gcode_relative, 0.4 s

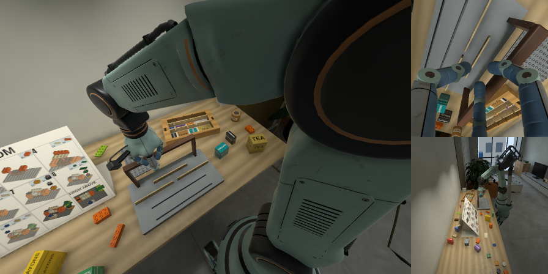R 344 167 1117, 1 0 -100, 100 -2 1, 28, tips 0 -22 147, 19 11 147, -19 11 146. Base. Head -34 49. Camera 36 166 1529, 55 -37 -75, -56 -83 0

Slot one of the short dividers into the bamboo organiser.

G91 G1 X-21.8 Y22.1 Z-67.8 A-0.2 B-0.2 C0.3 S27.7
